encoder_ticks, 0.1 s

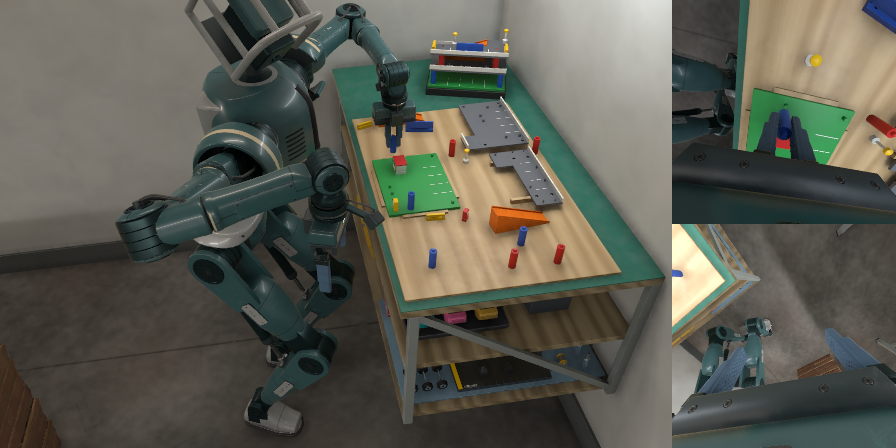R joints 26 109 -5 125 -64 98 -149, 287 -385 257, 0 0 -100, 0 -100 0, 110. L joints 90 78 -97 138 -95 85 -10, 301 280 84, 0 0 -100, 94 35 0, 17. Torso joints 345. Base. Camera 506 -1180 1071, -19 73 -66, 97 22 -4
2347,3283,1987,3466,1325,3160,355,110,3073,2938,946,3614,968,3018,1935,17,345,0,0,2048

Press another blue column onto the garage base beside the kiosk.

2348,3283,1986,3466,1325,3160,356,110,3043,2940,928,3609,929,2993,1931,0,345,0,0,2048
